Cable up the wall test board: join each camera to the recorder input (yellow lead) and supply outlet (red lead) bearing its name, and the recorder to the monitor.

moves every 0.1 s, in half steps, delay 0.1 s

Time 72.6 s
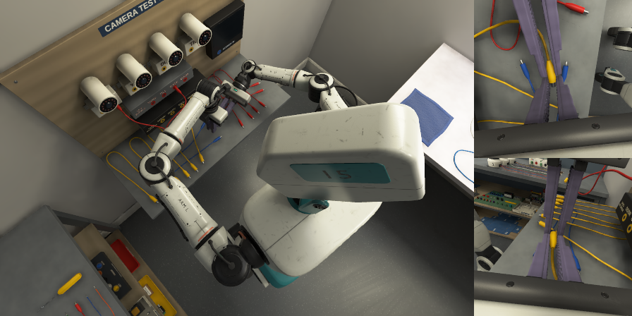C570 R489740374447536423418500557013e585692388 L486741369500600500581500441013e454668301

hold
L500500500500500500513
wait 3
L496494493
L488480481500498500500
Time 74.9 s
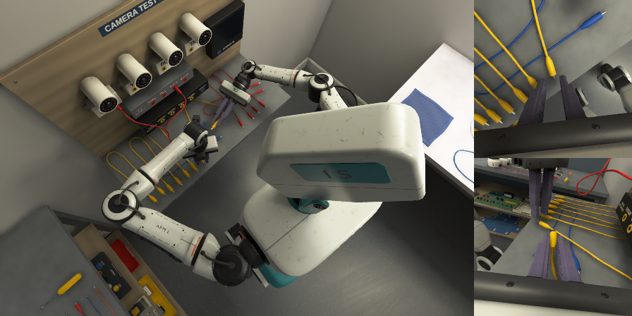C570 R489740373447536423418500557013e585692388 L477750337500600500597500524026e435670276

L502508506500476500500
L504520505500478500500
L501532502500488500500
L500530500
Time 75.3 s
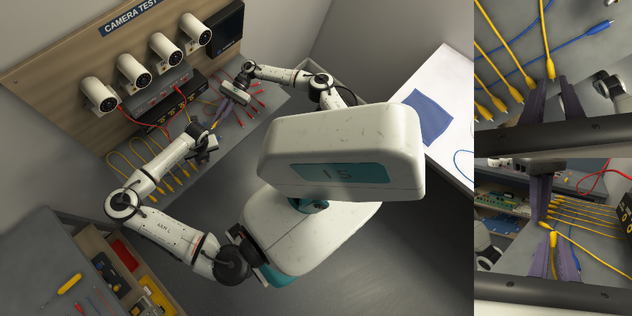C570 R489740374447536423418500557013e585692388 L477753338500600500593500537026e435671277

L500524500
L500514500
L500504500500498500474
hold
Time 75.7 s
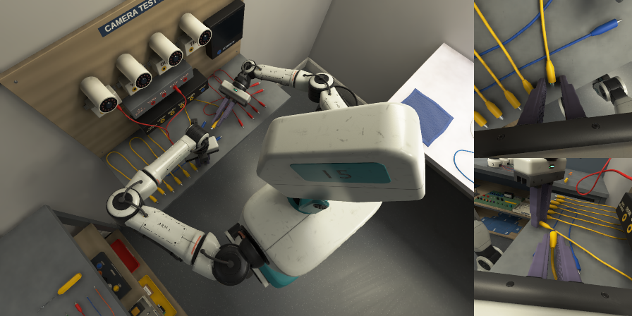C570 R489740374447536423418500557013e585692388 L477757338500600500593500538026e436674277

hold
hold
R500498500500502500500 L500496500
R497486503501514504500e539490511 L500478500500502500500
